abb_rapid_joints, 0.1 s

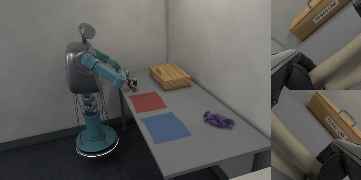R joints 57 34 -85 114 18 -75 74, 446 -88 15, -1 0 -100, 98 17 -1, 14, tips 16 22 124, 21 51 126, 5 49 125. L joints 50 31 -79 120 12 -96 88, 414 98 29, -2 -1 -100, -99 -17 2, 17, tips 12 -26 123, 21 -59 126, 4 -59 126. Torso joints 310. Base. Camera 26 -2023 963, 20 87 -44, 96 -26 -8
T_ROB_R: MoveAbsJ [57.4,34.5,-84.5,113.5,18.3,-74.7,74.3], vmax, fine, tool0;
T_ROB_R: g_MoveTo 13.5;
T_ROB_R: Set_thumb [16.0,21.7,124.2];
T_ROB_R: Set_index [21.4,51.4,126.0];
T_ROB_R: Set_middle [4.6,49.0,125.3];
T_ROB_L: MoveAbsJ [50.1,30.7,-78.5,119.8,12.2,-96.4,88.2], vmax, fine, tool0;
T_ROB_L: g_MoveTo 17.4;
T_ROB_L: Set_thumb [12.0,-26.3,123.4];
T_ROB_L: Set_index [21.0,-58.5,125.5];
T_ROB_L: Set_middle [4.1,-58.8,125.7];
Set_torso [310.1];
Set_base [0.0,0.0,0.0];

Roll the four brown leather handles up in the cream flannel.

T_ROB_R: MoveAbsJ [57.5,34.5,-84.4,113.6,18.5,-74.8,74.2], vmax, fine, tool0;
T_ROB_R: g_MoveTo 0.0;
T_ROB_R: Set_thumb [16.2,36.4,121.8];
T_ROB_R: Set_index [20.1,39.1,121.4];
T_ROB_R: Set_middle [4.7,46.6,123.9];
T_ROB_L: MoveAbsJ [49.1,30.8,-79.8,118.6,10.1,-95.0,88.9], vmax, fine, tool0;
T_ROB_L: g_MoveTo 2.2;
T_ROB_L: Set_thumb [15.5,-32.2,123.3];
T_ROB_L: Set_index [21.0,-54.4,124.2];
T_ROB_L: Set_middle [3.8,-55.9,124.7];
Set_base [0.2,0.0,0.0];
